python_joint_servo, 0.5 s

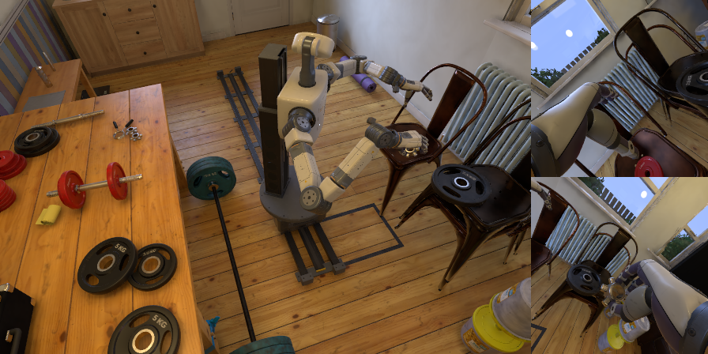R joints 60 59 -24 119 79 -72 14, 530 -221 956, 33 24 -91, 74 53 41, 39, tips 15 26 124, 20 76 125, 4 83 125, -12 76 122, -28 78 109. L joints 60 64 -50 128 31 -83 66, 564 295 846, 40 8 -91, -89 -20 -41, 96, tips 15 12 123, 21 -106 124, 4 -106 125, -13 -107 122, -28 -104 102. Torso joints 455. Base. Camera 357 -1225 1806, -28 61 -74, 93 35 -6
right.servo_j([1.039, 1.035, -0.420, 2.076, 1.386, -1.255, 0.236])
right.gripper.move(0.039)
right.move_thumb(0.015, 0.026, 0.124)
right.move_index(0.020, 0.076, 0.125)
right.move_middle(0.004, 0.083, 0.125)
right.move_ring(-0.012, 0.076, 0.122)
right.move_little(-0.028, 0.078, 0.109)
left.servo_j([1.048, 1.122, -0.869, 2.239, 0.546, -1.450, 1.149])
left.gripper.move(0.096)
left.move_thumb(0.015, 0.012, 0.123)
left.move_index(0.021, -0.106, 0.124)
left.move_middle(0.004, -0.106, 0.125)
left.move_ring(-0.013, -0.107, 0.122)
left.move_little(-0.028, -0.104, 0.102)
torso.move(0.455)
base.move(0.000, 0.000, 0.000)

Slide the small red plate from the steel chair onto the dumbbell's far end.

right.servo_j([1.044, 1.034, -0.421, 2.075, 1.386, -1.259, 0.237])
right.gripper.move(0.024)
right.move_thumb(0.018, 0.058, 0.112)
right.move_index(0.018, 0.064, 0.123)
right.move_middle(0.006, 0.062, 0.119)
left.servo_j([0.814, 1.196, -0.998, 2.231, 0.265, -1.392, 1.422])
left.move_index(0.021, -0.105, 0.124)
left.move_middle(0.004, -0.107, 0.125)
left.move_little(-0.028, -0.105, 0.102)
torso.move(0.454)
